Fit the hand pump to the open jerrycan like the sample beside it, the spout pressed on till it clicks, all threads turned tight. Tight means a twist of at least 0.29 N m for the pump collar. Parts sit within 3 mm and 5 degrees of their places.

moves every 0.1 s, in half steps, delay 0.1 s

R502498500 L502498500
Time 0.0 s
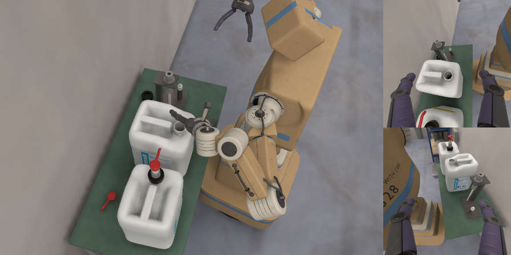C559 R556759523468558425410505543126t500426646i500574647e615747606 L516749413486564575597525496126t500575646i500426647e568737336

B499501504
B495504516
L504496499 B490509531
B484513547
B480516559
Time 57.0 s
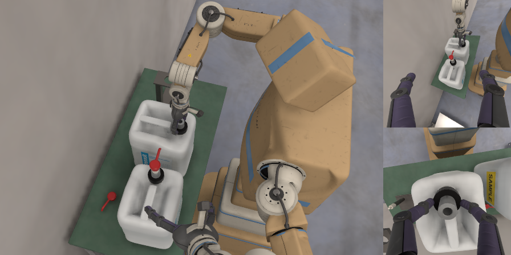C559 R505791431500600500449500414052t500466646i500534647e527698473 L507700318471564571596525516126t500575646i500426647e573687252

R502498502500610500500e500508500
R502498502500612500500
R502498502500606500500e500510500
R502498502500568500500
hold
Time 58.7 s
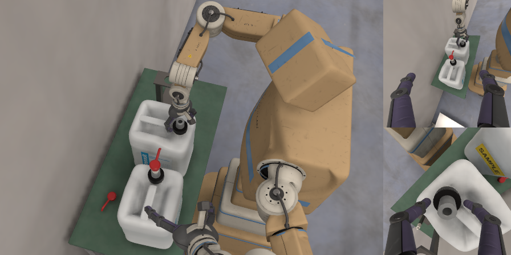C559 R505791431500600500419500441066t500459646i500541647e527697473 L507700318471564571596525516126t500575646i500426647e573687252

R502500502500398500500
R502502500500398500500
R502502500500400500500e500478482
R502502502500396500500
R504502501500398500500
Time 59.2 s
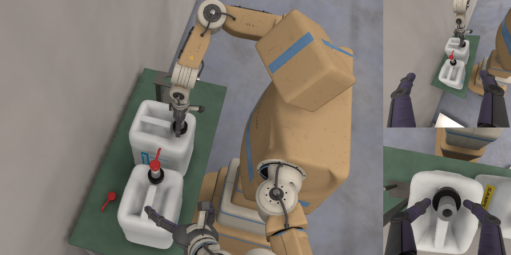C559 R505792431500600500497500400065t500459646i500541647e527692470 L507700318471564571596525516126t500575646i500426647e573687252

R504500501500400500500
R502498502500406500500
R502498502500438500500
R502498502498474500500
hold
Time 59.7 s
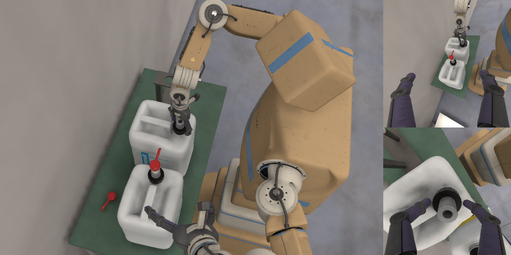C559 R505793431501600501563500423065t500459646i500541647e528688467 L507700318471564571596525516126t500575646i500426647e572687252

hold
Rt500505500i500495500
R502498502500502502500
R502498502500504502500t500505500i500495500
R502498502500506500500t500505500i500495500
R502498502500518500500t500501500i500495500
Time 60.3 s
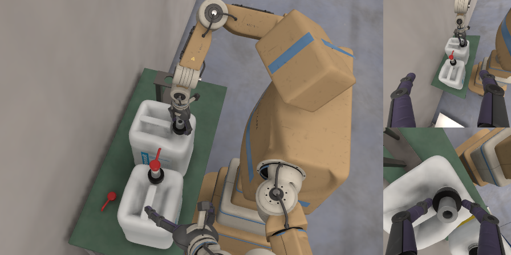C559 R505793431500600500563500422057t500463646i500537647e528688468 L507700318471564571596525516126t500575646i500426647e572687252

R502498502500534500500t500503499i500495499e499500494
R502498502500568500500t500510498i500485497
R502496502500598500500t500517496i500476494
R502498502500612500500t500518496i500474493
R502498502500618500500t500520495i500473492
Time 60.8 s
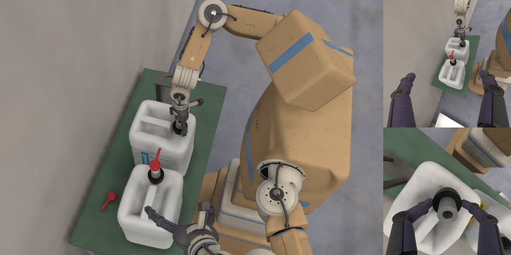C559 R505793431500600500523500403052t500465646i500534646e527690469 L507700318471564571596525516126t500575646i500426647e573687252

R502496502500616500500
R502496502500614500500e499520508
R502496502500600500500i500472492
R502496502500580502500
R502496502500572502500
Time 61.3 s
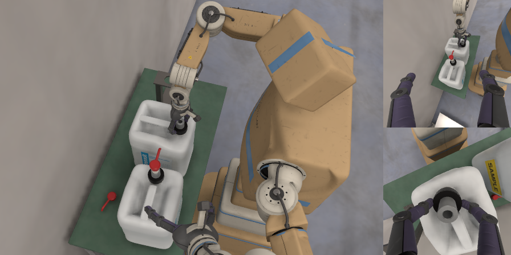C559 R505793431501600500432500427051t500466646i500534646e527696472 L507700318471564571596525516126t500575646i500426647e573687252

R502496502500564500500
R502496500500544500500
R504496499500522500500
hold
hold
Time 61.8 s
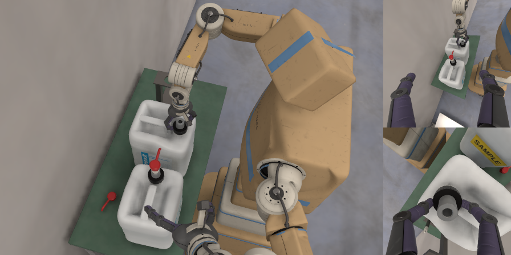C559 R505793431500600501407500462051t500466646i500534646e527699473 L507700318471564571596525516126t500575646i500426647e573687252

Rt500514497i500479495
R503498496498502500500t500505499i500493499
Rt500499500i500501500
Rt500497500i500503500
Rt500496500i500505500
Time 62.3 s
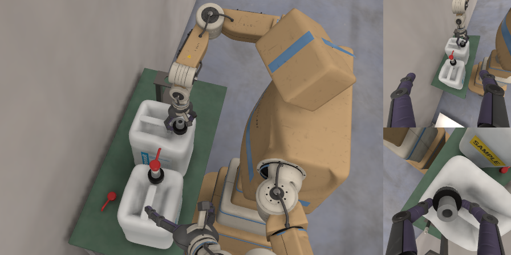C559 R505793431500600500407500463055t500464646i500535646e527699473 L507700318471564571596525516126t500575646i500426647e573687252

Rt500495500i500506500
Ri500504500
hold
hold
hold
R504470501499500504500t500511500i500489500
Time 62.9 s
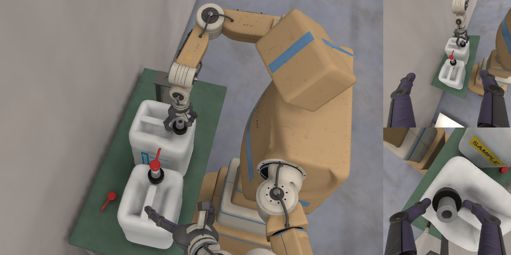C559 R505793431500600500407500463065t500459646i500540646e527699473 L507700318471564571596525516126t500575646i500426647e573687252

R505442507497502506500t500507499i500490499
R504426530485510508500t500504500i500496500e523452570
R504426558474522505500t500505500i500495500e543460615
R504440588464536501500t500509499i500488498
R504454606459544495500t500504500i500496500
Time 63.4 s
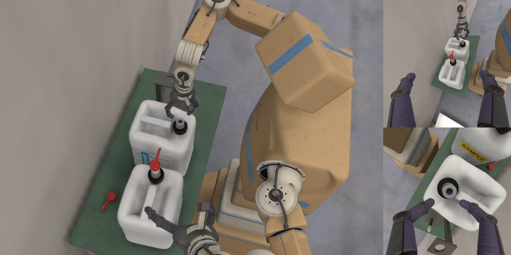C559 R505779438494599488404491474047t500468646i500532646e532692487 L507700318471564571596525516126t500575646i500426647e572688252

R503466617457550494500t500507499i500489498
R503468617461554493500t500498501i500504501
R503474617467558494500
R505484616471560496500e606516573
R505500614477560495500
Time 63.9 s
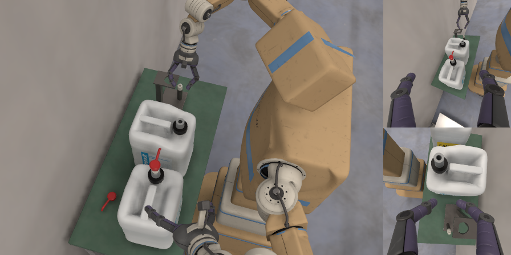C559 R505771466485591460403494523040t500471646i500528646e558696520 L507700318471564571596525516126t500575646i500426647e573688252

R503512617483562496500
R504532610490562497500
R504544604496558499500
R505560596500554498500
R503570586504548497500
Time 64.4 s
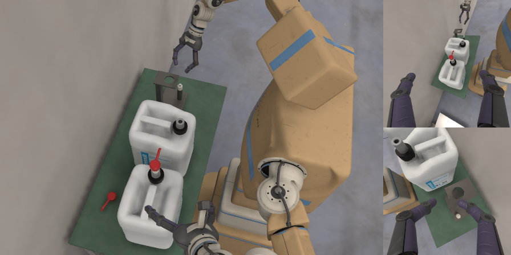C559 R505778494467587463428502569042t500471646i500529646e579701530 L507700318471564571596525516126t500575646i500426647e573687252

R504580578506544497500
R503586572508540499500
R503592566510536499500
R501596556510530499500e483534492
R498602534507522495500
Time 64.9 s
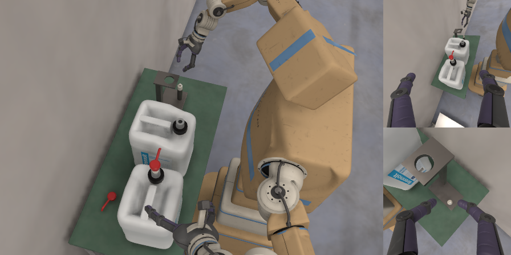C559 R505800514459589481457500590042t500471646i500529646e583709530 L507700318471564571596525516126t500575646i500426647e573687252

R497604510503514494500
R497608496501508492500
R499600492
R499578492
R501556494
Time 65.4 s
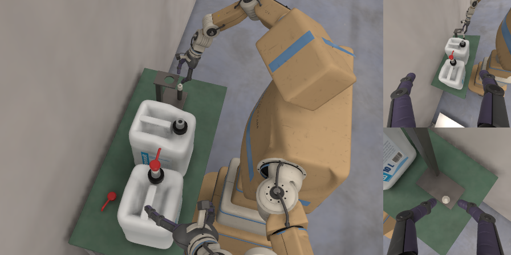C559 R505826517463592486466500594042t500471646i500529646e573722524 L507700318471564571596525516126t500575646i500426647e573687252

R501528496e494528487
Re501516496
hold
hold
hold
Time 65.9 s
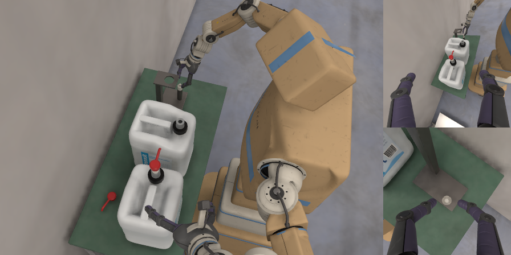C559 R505832516462592486465500594042t500471646i500529646e572728521 L507700318471564571596525516126t500575646i500426647e573687252

hold
R500498498
hold
R500498498
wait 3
R502512502
R500528502
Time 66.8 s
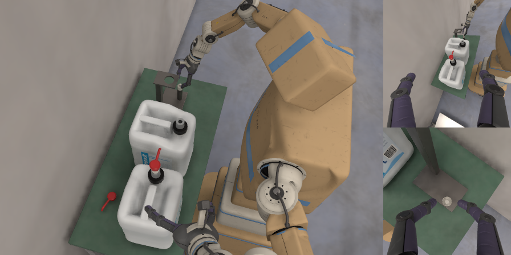C559 R504832516462592486465500594042t500471646i500529646e571729521 L507700318471564571596525516126t500575646i500426647e572687252

R502536500
R500532500
R502528500
R502522500500500500500
hold
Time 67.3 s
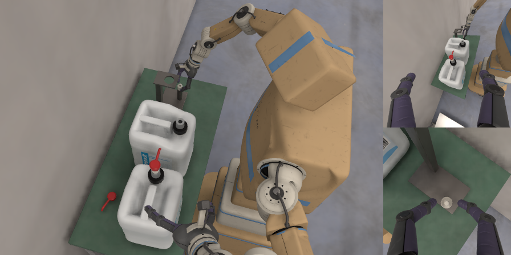C559 R504840516462592486465500594042t500471646i500529646e568735516 L507700318471564571596525516126t500575646i500426647e572687252

R502502500
hold
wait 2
Rt500505500i500496500
hold
Rt500505500i500496500
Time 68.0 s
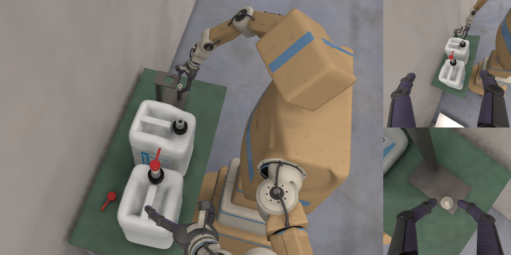C559 R504842516462592486465500594038t500473646i500528646e568736515 L507700318471564571596525516126t500575646i500426647e573687252

Rt500505500i500496500
Rt500505500i500496500
Rt500505500i500496500
Rt500505500i500496500
Rt500505500i500496500
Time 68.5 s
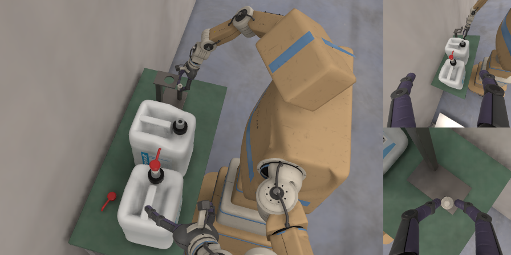C559 R504842516462592486465500594025t500480646i500522646e568736515 L507700318471564571596525516126t500575646i500426647e573687252

Rt500501500i500496500
Rt500499500i500499501
Rt500505498i500495498
Rt500510496i500490496
Rt500513495i500485494
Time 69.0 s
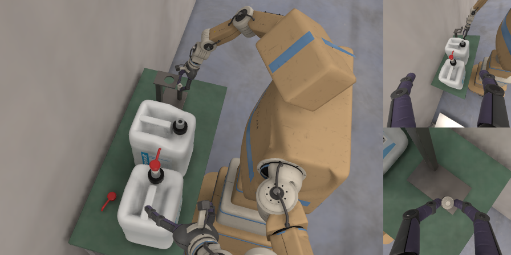C559 R504842516462592486465500594021t500482646i500519646e568736515 L507700318471564571596525516126t500575646i500426647e572687252

hold
Rt500511496
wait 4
R502498502
hold
hold
R502470502
R502438502
R500406502
R502392502
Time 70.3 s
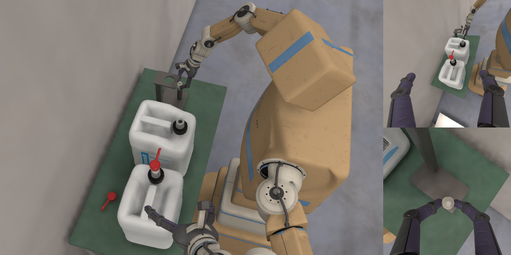C559 R504836516462592486465500594019t500484645i500519646e570732519 L507700318471564571596525516126t500575646i500426647e572687252

R503382508501498504500
R506382513503498510500
R509382523506500515500
R512388529509498519500
R514390528509492521500
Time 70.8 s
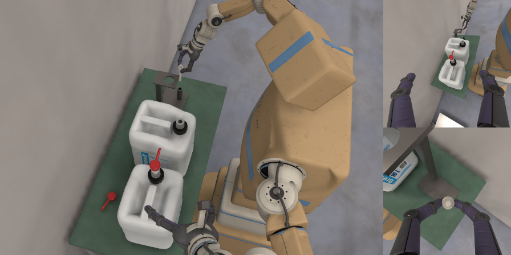C559 R505808520456589489466495594019t500484645i500519646e583716529 L507700318471564571596525516126t500575646i500426647e572687252

R513392522508484517500
R513402504503474508500
R510412485502464498500
R508426469501460494500
R507432459501460492500
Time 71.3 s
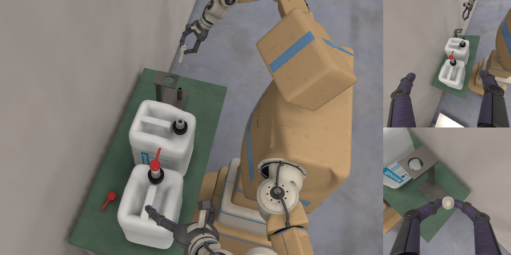C559 R507783523449585486451485586019t500484645i500519646e596707532 L507700318471564571596525516126t500575646i500426647e572687252

R505442449501460492500
R504446437501460492500e462478499
R503456427501460492500
R499460419501460490500
R498468409501458490500
